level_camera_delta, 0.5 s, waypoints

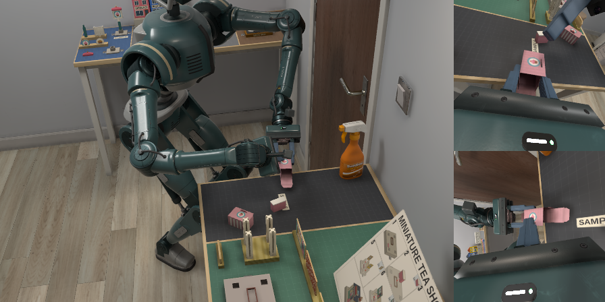R 102 954 1240, 47 59 66, 18 67 -72, 0. L 122 1011 1296, -2 50 -87, -100 -2 1, 36. Base. Camera 1060, -4 59 80, 100 6 0

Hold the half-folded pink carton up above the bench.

R496459470487463469501 L493460482500510500498
